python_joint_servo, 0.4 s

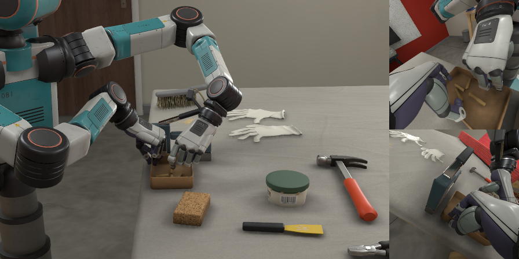R joints 75 -7 -94 116 -142 80 -100, 257 267 31, -12 12 -98, 69 72 0, 0, tips 15 41 122, 24 54 121, 5 54 123, -8 29 65, -17 31 57. L joints -47 106 30 112 138 -56 -59, 356 269 42, -33 -9 -94, -26 97 0, 27, tips 16 -16 107, 16 -80 107, 7 -35 81, -9 -30 73, -17 -31 64. Torso joints 365. Camera 1267 -651 595, -64 69 -33, 73 68 -1
right.servo_j([1.310, -0.118, -1.632, 2.019, -2.479, 1.388, -1.747])
right.gripper.move(0.000)
right.move_thumb(0.015, 0.041, 0.122)
right.move_index(0.024, 0.054, 0.121)
right.move_middle(0.005, 0.054, 0.123)
right.move_ring(-0.008, 0.029, 0.065)
right.move_little(-0.017, 0.031, 0.057)
left.servo_j([-0.821, 1.855, 0.522, 1.958, 2.403, -0.985, -1.032])
left.gripper.move(0.027)
left.move_thumb(0.016, -0.016, 0.107)
left.move_index(0.016, -0.080, 0.107)
left.move_middle(0.007, -0.035, 0.081)
left.move_ring(-0.009, -0.030, 0.073)
left.move_little(-0.017, -0.031, 0.064)
torso.move(0.365)

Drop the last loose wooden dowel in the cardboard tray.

right.servo_j([1.309, -0.118, -1.633, 2.019, -2.480, 1.387, -1.747])
right.move_thumb(0.015, 0.040, 0.122)
right.move_index(0.024, 0.055, 0.121)
right.move_middle(0.005, 0.055, 0.123)
right.move_little(-0.016, 0.031, 0.057)
left.servo_j([-0.748, 1.836, 0.528, 1.967, 2.400, -1.048, -0.983])
left.move_thumb(0.016, -0.015, 0.107)
left.move_index(0.016, -0.080, 0.106)
left.move_middle(0.006, -0.037, 0.086)
left.move_ring(-0.009, -0.031, 0.076)
left.move_little(-0.018, -0.031, 0.069)
